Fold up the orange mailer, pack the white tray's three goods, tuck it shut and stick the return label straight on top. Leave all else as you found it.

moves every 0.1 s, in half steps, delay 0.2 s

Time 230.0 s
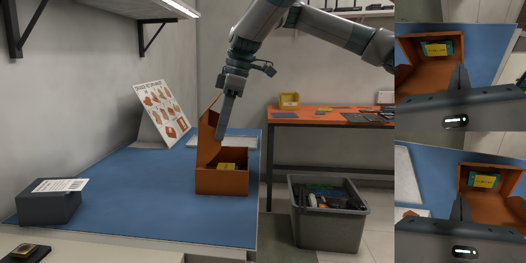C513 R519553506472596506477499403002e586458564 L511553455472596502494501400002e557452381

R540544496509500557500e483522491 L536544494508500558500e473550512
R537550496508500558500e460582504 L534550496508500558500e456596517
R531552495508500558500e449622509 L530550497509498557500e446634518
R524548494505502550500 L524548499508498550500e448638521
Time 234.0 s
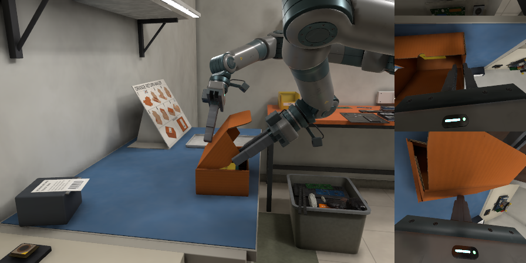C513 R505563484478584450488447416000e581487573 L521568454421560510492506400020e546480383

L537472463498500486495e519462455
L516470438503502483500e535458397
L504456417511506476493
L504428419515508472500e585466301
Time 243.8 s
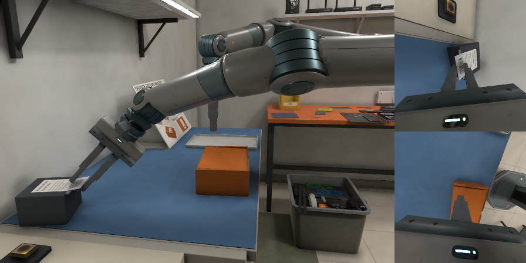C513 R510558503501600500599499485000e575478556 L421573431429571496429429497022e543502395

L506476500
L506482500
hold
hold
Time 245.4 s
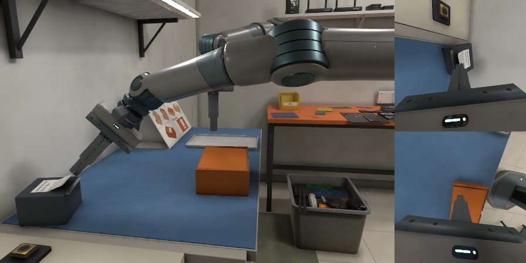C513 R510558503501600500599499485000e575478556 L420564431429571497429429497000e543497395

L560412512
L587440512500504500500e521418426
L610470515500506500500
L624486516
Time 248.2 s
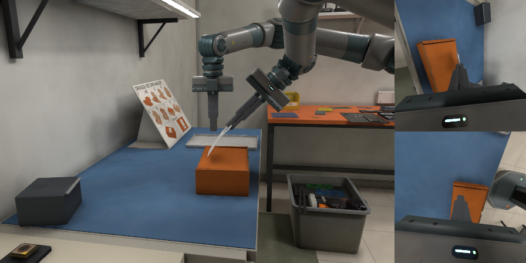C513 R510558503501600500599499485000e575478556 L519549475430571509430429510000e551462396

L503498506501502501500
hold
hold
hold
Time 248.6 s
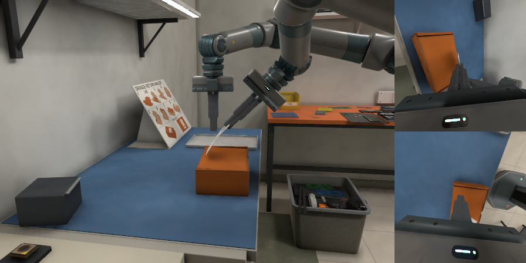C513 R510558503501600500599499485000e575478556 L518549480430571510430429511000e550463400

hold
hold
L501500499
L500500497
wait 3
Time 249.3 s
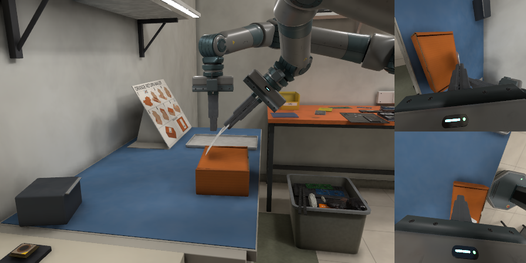C513 R510558503501600500599499485000e575478556 L518550480430570510430429511000e550463399

L501500501
L499510501501500499500
L499524501504502499500
R502500490500498503500 L507534499
R499504476 L520538495
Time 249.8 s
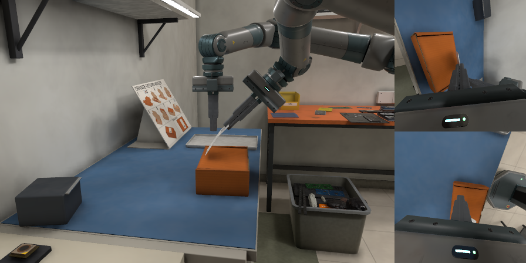C513 R510558503501600500599499485000e575478556 L518550480430571510430429511000e550463399

R496508452 L531542495e491528514
R494514429 L536546494e491528519
R492522415 L534548496
R492532412 L528548495
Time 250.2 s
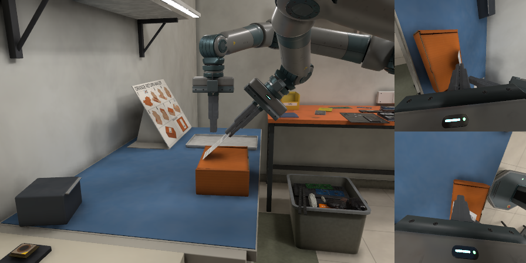C513 R510559500500600500599500485000e574478554 L520557480430571512430429510000e548468399

R493540425 L520546495
R495546442 L514540498
R497548465 L510530499
R501548483 L506520500
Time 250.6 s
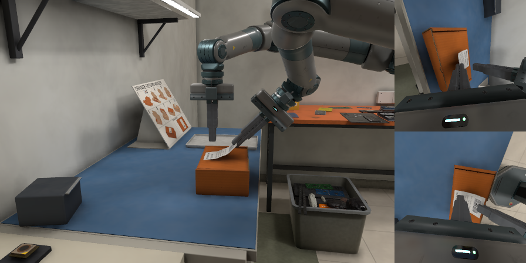C513 R508563486500600500599500486000e570481543 L524565479430571512430429510000e547473403

R500542494
R503536500 L503504500500500500514
R503522500
R503510500
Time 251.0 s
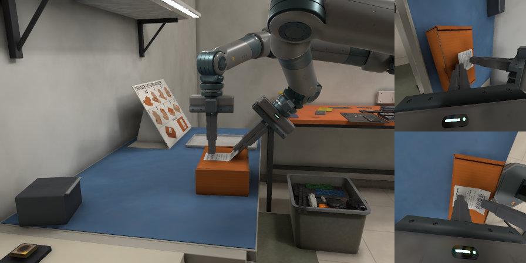C513 R508572481500600500599500485000e568487539 L525569479430570512430429510000e546477404

hold
L503496500
L521478497
L541456492500500500503
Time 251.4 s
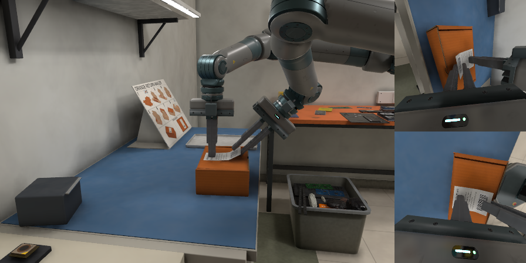C513 R507573481499600500599501485000e568488539 L526569479430570512430429510014e546477404

L562438481499500499500e514448495
R503506500 L569426466500500497510e519436479
R503496500 L550438437499500493500e519442438
R508486500 L527456409498500489511e518456396
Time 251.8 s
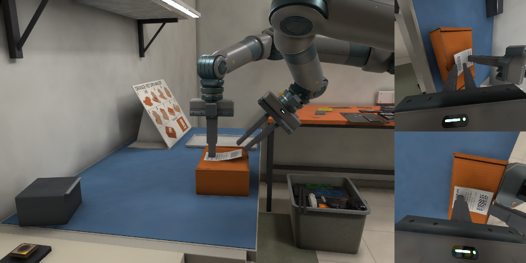C513 R508574481499600500599501485000e568488539 L531564478430571512430429510017e547473403

R538484494e507478516 L508474389498500486500e521472363
R567488490 L500482380498500486511e527480350
R567504490 L497484377498500486500e537486343
R543518496 L496486378498500486511e545492340
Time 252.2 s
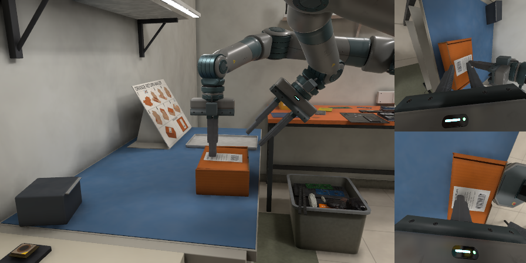C513 R509573481499600500599501485000e569486540 L537556465434574512426433511038e550465390

R518520499 L493486378498500486500e557496341
R506510500 L491488385496500487500
R503496500 L494492418
R510486499 L499494457499498496500
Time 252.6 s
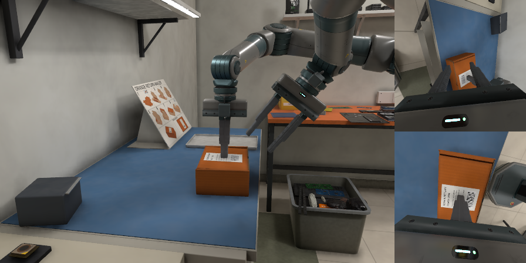C513 R517574480499600500599501485000e570484544 L536553445440579511421439511060e557462363

R540484496
R565488494
R562504494
R540518496 L503498500500500500500
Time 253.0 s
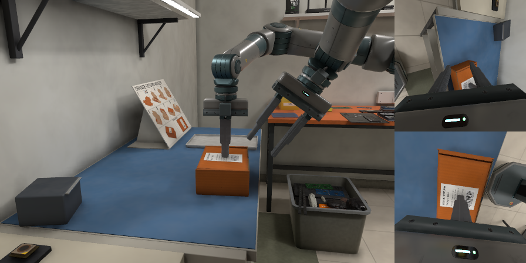C513 R518573479499600500599501486000e570483544 L535553434443582511419443512060e563463350

R517520498
R506506500 L500500500
R503470503
R503432509499500499526
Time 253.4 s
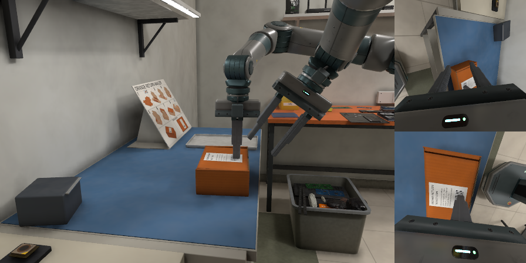C513 R526574479499600500599501485000e571482547 L535552434443582511419443511060e563463350

R503398527
R505384547500500500540e528438536
R506386568500500500534e535440549
R506396579e538450555
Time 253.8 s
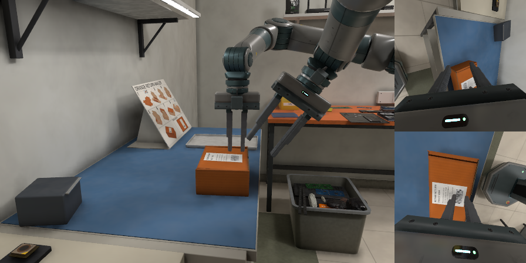C513 R526566480499600500599501485026e573478549 L535553434444582511419443511060e563463350

R503428562e528468542
hold
R504486513
hold
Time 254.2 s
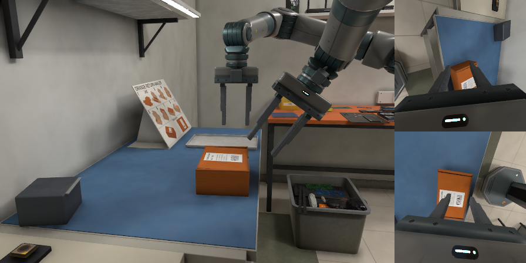C513 R526549491499600500599501485060e579468558 L535553434444582511419443511060e563463350

hold
hold
hold
hold
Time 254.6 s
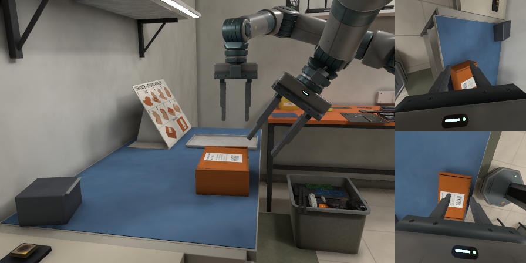C513 R526548492500600500599500485060e579467559 L535553434444582511419443511060e563463350

L503498503
hold
hold
hold
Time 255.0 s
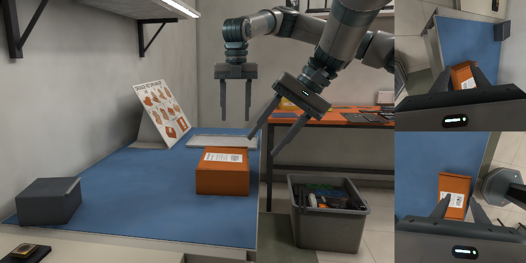C513 R527548492500600500599500485060e579467559 L535553434444582511419443511060e563463350

hold
hold
hold
hold
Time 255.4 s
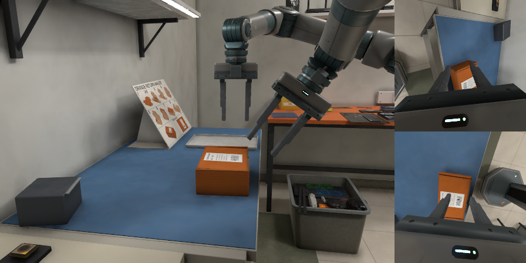C513 R527548492500600500599500485060e579467559 L535553434444582511419443511060e563463350

done
